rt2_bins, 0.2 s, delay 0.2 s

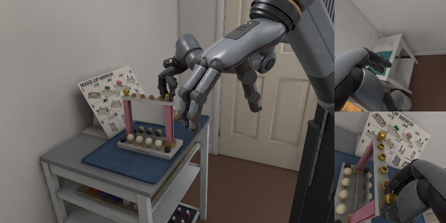R 382 -359 1032, 1 0 -100, 32 -95 1, 19, tips 17 28 123, 25 63 124, 6 64 124, -14 42 56. L 453 204 1198, 0 0 -100, -100 0 0, 96, tips 17 13 122, 29 -106 123, 6 -107 125, -18 -107 121. Camera 627 521 1346, -24 -89 -38, -96 28 -4

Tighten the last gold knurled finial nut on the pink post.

0 128 128 128 128 128 127 168 128 126 128 128 132 127 128 132 128 128 127 131 128 128 128 128 128 128 0 128 128 128 128 128 128 128 128 128 128 128 128
